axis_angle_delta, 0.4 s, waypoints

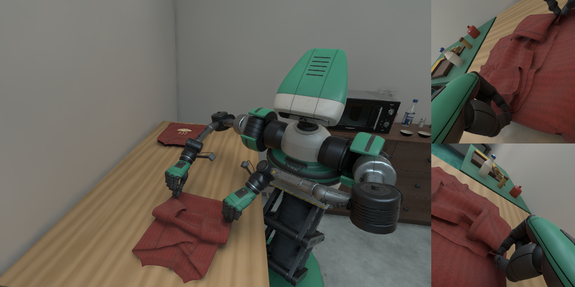R 457 -330 853, 33 9 -94, 91 23 34, 0, tips 16 40 123, 17 54 124, 6 45 63, -10 43 56, -22 41 51. L 406 -96 841, 13 -4 -99, -93 34 -14, 0, tips 15 -40 123, 16 -54 124, 7 -45 63, -10 -41 57, -22 -41 51. Base. Camera 939 264 1434, -70 -58 -42, -66 75 4

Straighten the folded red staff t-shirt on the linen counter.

right position: 0.3 0.1 0.4; rotation: -0.39 0.88 0.27 0.4; thumb: 0.0 0.6 -0.2; index: 0.0 -0.5 -0.2; middle: 0.0 0.0 0.1; ring: 0.0 0.0 0.0; little: 0.0 0.0 0.0
left position: 0.2 0.1 0.4; thumb: 0.1 -0.8 -0.2; index: 0.1 0.8 -0.3; middle: 0.0 0.1 0.1; ring: -0.1 -0.2 -0.1; little: 0.0 0.0 0.0
base: 0.0 0.0 0.0
